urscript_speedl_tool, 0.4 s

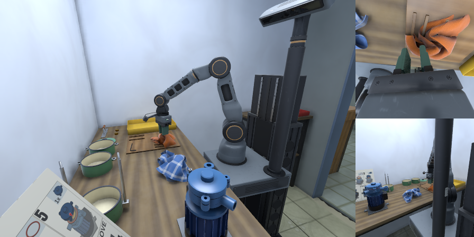R -90 349 860, 1 100 -1, -56 1 83, 24. Base. Camera 445, -1 30 95, 100 2 0

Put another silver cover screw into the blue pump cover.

speedl(in_tool([-0.101, 0.066, 0.093, -0.02, 0.01, -0.39]), a=5)
rq_move(189)
set_base([0.000, 0.000, 0.000])
